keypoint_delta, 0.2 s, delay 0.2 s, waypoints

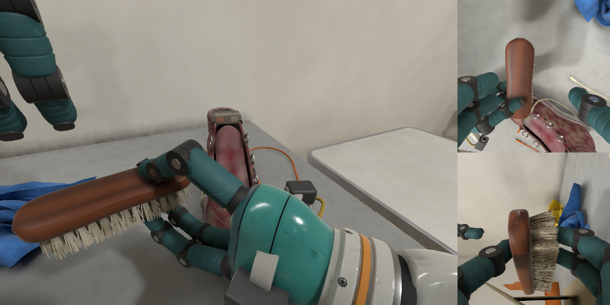R -67 128 146, -86 0 51, 1 100 1, 31, tips 0 -24 145, 12 24 146, -12 24 146. L -128 32 139, 0 100 -1, -54 1 84, 66, tips 0 42 146, 12 -41 147, -12 -41 147. Base. Head -12 30. Camera 1058, 0 50 86, 100 0 0

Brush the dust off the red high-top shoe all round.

R499500498501513501500485501t500529486i500475490m500474490 L499500498498499504503500496t500500500i500500500m500500500 B500500500
